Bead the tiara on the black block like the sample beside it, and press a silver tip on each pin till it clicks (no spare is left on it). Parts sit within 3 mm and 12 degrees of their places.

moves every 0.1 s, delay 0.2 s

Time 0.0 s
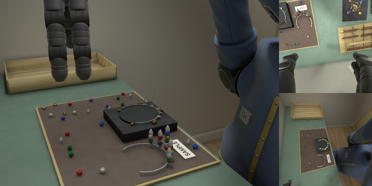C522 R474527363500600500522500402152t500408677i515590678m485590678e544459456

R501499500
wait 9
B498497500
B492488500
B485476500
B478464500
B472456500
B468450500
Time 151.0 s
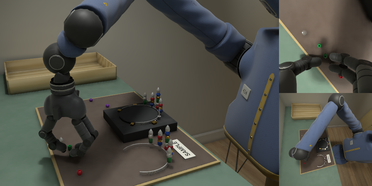C522 R452613423500600500597500477017t500479658i515519660m485519660e501500521

hold
R501500499
R501506499
R501512499t500505500i500495499m500496500
R501512499m500495500
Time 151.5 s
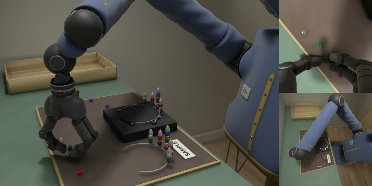C522 R452613423500600500597500477017t500479658i515519660m485519660e501500521

R501507499t500505500i500495500m500495500
R501503499t500503500i500495500m500495500
Rt500503500i500495500m500495500
Rt500503500i500495500m500495500
Rt500498500i500501500m500495500
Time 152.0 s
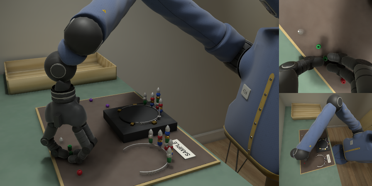C522 R452618423500600500597500477005t500485658i515513660m485513660e499502521

Rt500500499i500499499m500500499
Rt500502498i500497498m500500499
R501498500t500504498m500500499
R503491501i500496499
R507482503m500499499e507489504
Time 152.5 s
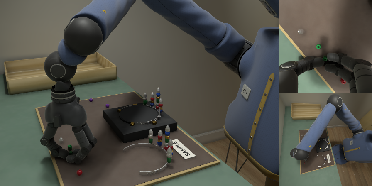C522 R452618423500600500597500477003t500485658i515513660m485509659e499502521

R519473510t500503499
R530469518m500499500
R538471524i500496498m500499500
R542475526i500495498
R544479527e509482535
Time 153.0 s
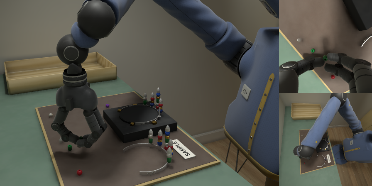C522 R459609427499600500597501477001t500486658i515512660m485508658e503495528

R545481528e510483535
R546483528e509486535
R547486529e508489535
R547487528e509490534
R547489529e509492533
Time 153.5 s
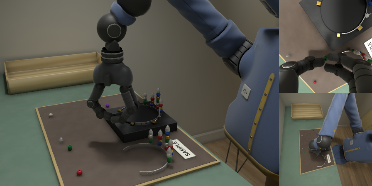C522 R482598441499600499597501477001t500486658i515512660m485507658e508485547

R547490529e508494532
R546493528e507495531
R542496525e506497527
R535500521e503500521
R523503514e500503513
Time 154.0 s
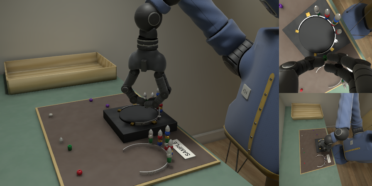C522 R508593458499600499597501477001t500486658i515512660m485507658e514480565

R513505507e497504507
R506504502
R503501500
hold
hold
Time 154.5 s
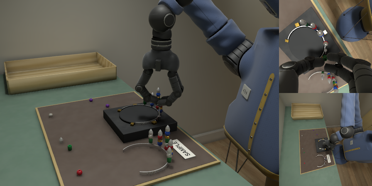C522 R516595463500600500597500477001t500486658i515512660m485507658e515480571

R501503501
R502506502
R502507502
R502506500
R501506500
R501506499
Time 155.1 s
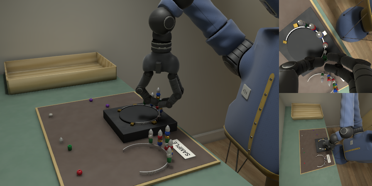C522 R517596464500600500597500477001t500486658i515512660m485507658e514481572

R501507500
R501508500
R501511500
R501514499e493506497
R501512499
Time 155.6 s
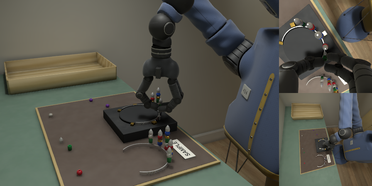C522 R517601464500600500597500477001t500486658i515512660m485507658e511483571

R501508499
hold
hold
hold
Rt500502499i500497499
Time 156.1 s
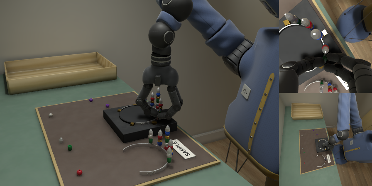C522 R516607464500600500597500477001t500486658i515512660m485507658e509485569

R501500499t500500501i500499500
R501499500t500498500i500501500m500502500
R501496500t500497500i500503500m500503500
R501489499t500496499i500504499m500505500
R501480499t500494500i500506500m500509501
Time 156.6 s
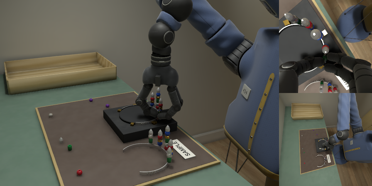C522 R516606464500600500597500477003t500485659i515513661m485508658e509485569

R498466500t500497500m500508501e515486510
R493457501m500506501e520482512
R481457503i500501500e519485512
R468464506e513490511
R457474508e507495508
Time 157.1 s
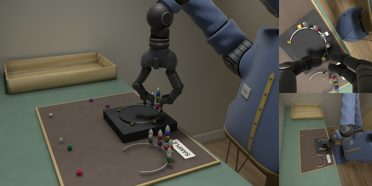C522 R514591465500600500597500477016t500480658i515519661m485518660e515480573

R452483510e503498505
R450492510e499502502
R450497510e496504499
R450501510e493506497
R449504510e491507496
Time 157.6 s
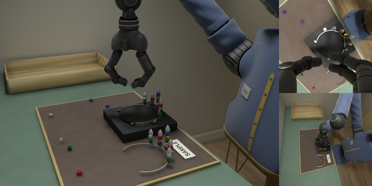C522 R490581470501600499597499477016t500480658i515519660m485519660e519477577

R449507510e489508494
R450510510e488510493
R451513510e487512492
R451515510e486513491
R452516510e484514489
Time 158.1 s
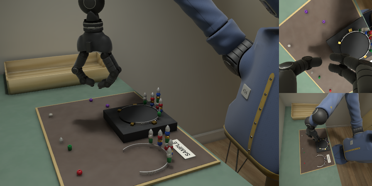C522 R466584475501600500597499477016t500480658i515519660m485519660e514481574

R453519509e483516489
R454522509e482518488
R455525509e481520488
R457529508e479522488
R462532507e479524489
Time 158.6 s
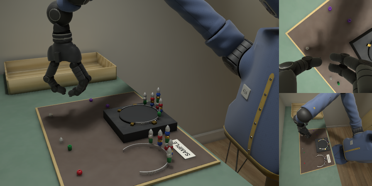C522 R438595481501600500597499477016t500480658i515519660m485519660e507488569

R470533505e481524492
R480531504
R490523502
R497515500e489516504
R500507499e492512504
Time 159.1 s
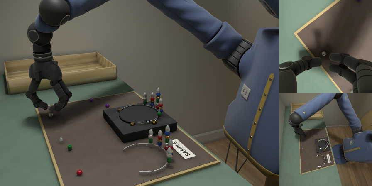C522 R421611485501600500597499477016t500480658i515519660m485519660e498498564

hold
hold
hold
R501505499
R501511499t500505500i500495499m500496500
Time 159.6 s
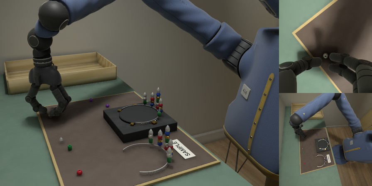C522 R421614485500600500597500477016t500480658i515519660m485519660e495502565

R501511499
R501506499t500505500i500495500m500496500
Rt500503500i500495500m500495500
Rt500503500i500500501
Rt500498500i500501500m500495500
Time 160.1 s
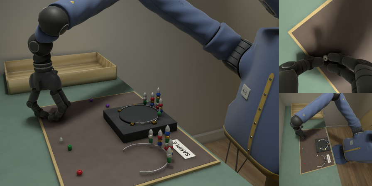C522 R421618485500600500597500477007t500485658i515515660m485515660e494504565

Rm500495501
hold
Rt500502500i500498500m500501500
R501499500t500505498i500496499m500500498
R503492499t500506498m500499498
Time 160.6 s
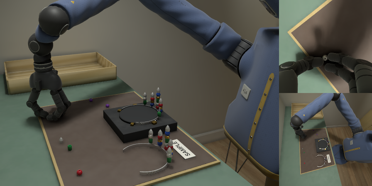C522 R421618484500600500597500477006t500483659i515515660m485509660e494504565

R509483498i500496499
R522475494i500496498
R536472492i500495498m500499500
R545474490e514483511
R549478489m500499500e514484511
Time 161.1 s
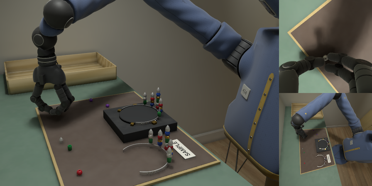C522 R427611483500600500597500477002t500487658i515514660m485508658e496501567

R551481488e512487511
R551483488e510489510
R552485488e510490509
R553487488e509491507
R553487488e508492506
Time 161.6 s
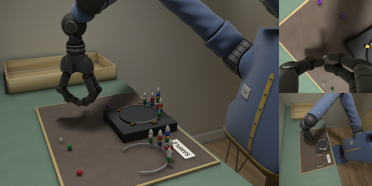C522 R452601478499600500597501477001t500487658i515514660m485507658e504492573

R552488488e507493505
R553490488e507494503
R553491487e506494502
R554491487e506494500
R554492487e505494498
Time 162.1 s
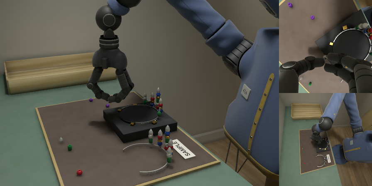C522 R479595472499600500597501477001t500487658i515514660m485507658e509486576

R554494487e504495497
R553496487e503495495
R547499489e501497494
R539501491e499499494
R527504494
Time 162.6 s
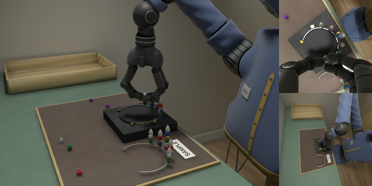C522 R507593466499600500597501477001t500487658i515514660m485507658e513482574

R516505496
R507503498
hold
hold
R501503500
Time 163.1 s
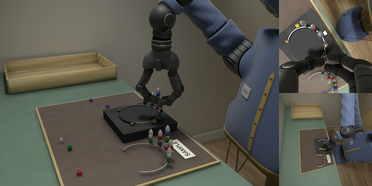C522 R516594464500600500597500477001t500487658i515514660m485507658e513482572

R501506501
R501507500
R501506500
R502506499
R502506499
R501507499
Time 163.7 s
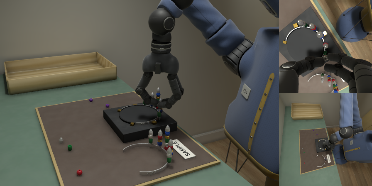C522 R516597464500600500597500477001t500487658i515514660m485507658e511483572

R501508500
R501507500
R501505499
R501503499
hold
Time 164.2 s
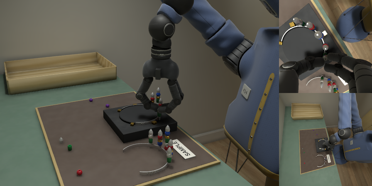C522 R517601464500600500597500477001t500487658i515513660m485507658e509485571

hold
hold
Rt500502499i500497499
R501500499t500499500i500499500
R501499499t500498500i500501500m500502500
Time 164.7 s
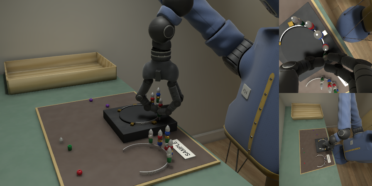C522 R516603464500600500597500477001t500487658i515513660m485507658e509486570

R501496499t500497500i500503500m500503500
R501488500t500497500i500504500m500505500e507494504
R499480499t500495500i500506500m500509501
R490471496500498500500i500503500m500508501
R477467492500495500500m500506501
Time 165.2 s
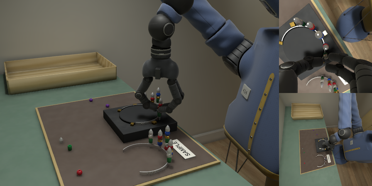C522 R516601464500600500597500477007t500483659i515516660m485510658e510485571

R464474488500493500500e508491492
R455485485500491500500e503495485
R451496483500490501500e497500480
R450502483500490501500e493504477
R450507484500490501500e491506475
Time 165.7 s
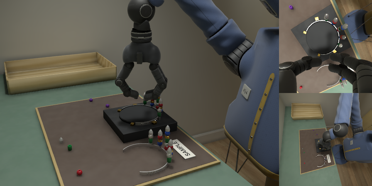C522 R499588459501600500599499488017t500480659i515519660m485518660e514480569

R450510484500490501500
R451513484500490502500
R452515484500490502500
R452517485500490502500e489513472
R453519485499490502500e489514471
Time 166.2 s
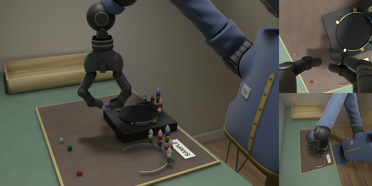C522 R476592452501600500600499505017t500480659i515519660m485518660e510483555

R455523485499490501500
R457525486500490501500
R464526488500491502500
R473524490500492502500
R484519495499494501500
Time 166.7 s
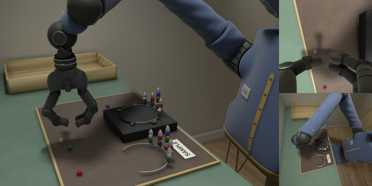C522 R449604443501600500597498525017t500479659i515519660m485518660e504491540

R494513497499496501500
R499507499
hold
hold
hold
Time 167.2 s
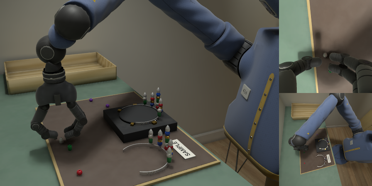C522 R442612442501600500595500532017t500479659i515519660m485518660e500497535

R501506499
R500512499t500506500i500495499m500496500
R500513499
R501507499t500506500i500495500m500496501
R502503499t500504500i500495500m500496500
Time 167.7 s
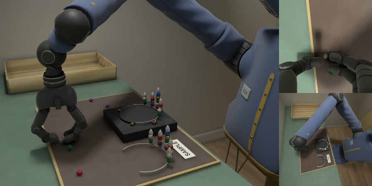C522 R442616441500600500595500532012t500482659i515517660m485517660e499498535

Rt500503500i500495500m500495500
Rt500498500i500501500m500495500
Ri500501500m500495500
Rt500502498i500498499m500500499
Rt500506497i500494498m500498498
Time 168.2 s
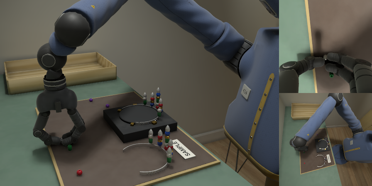C522 R442617441500600500595500532004t500486659i515513660m485510660e498499535

R501497500
R504489500e505494498
R508481501t500505497i500494497m500498499
R522473505500502500500t500506497i500493497
R535470510500505500500
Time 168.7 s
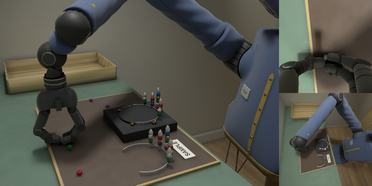C522 R443615441500600499595500532001t500487658i515513660m485508658e499498535

R545471513501508500500m500499500
R549475514501510500500t500507496i500491496m500498499
R551480514500511499500t500508495i500490495m500498499e510486529
R552482515500512499500t500509495m500497499
R553484515501512499500m500498499
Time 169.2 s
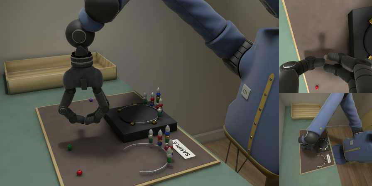C522 R463601447499600500598501520000t500487659i515514661m485505657e505489547

R553485515501512499500t500510494i500488494m500498499
R554487515500512499500e507494525
R554488516500512499500e508494524
R555490516501511498500e507495522
R554493515501511498500e505497519
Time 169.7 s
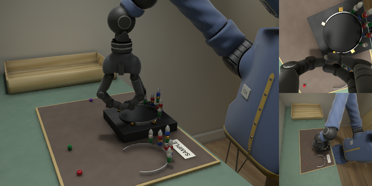C522 R490594456498600499600502499000t500488659i515514661m485503656e510483562

R548497513500511499500e503499517
R540500511500510499500
R527503507501507498500
R516505503501504498500
R508505501500502499500
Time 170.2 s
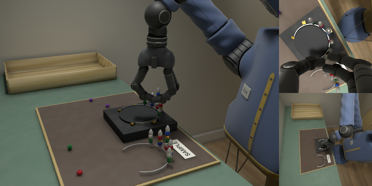C522 R514592463499600499598501480000t500488659i515514661m485503656e514480571

R503501500
hold
hold
Rt500511493i500486493m500498499
R501501500t500513491i500484491m500496498
R500503501t500514491m500496498
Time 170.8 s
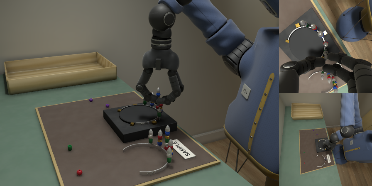C522 R516594464500600499597500478000t500488659i515514661m485503656e513482572

R500505501i500483491m500496498
R500505501
R501505500
R501505500
R501505499
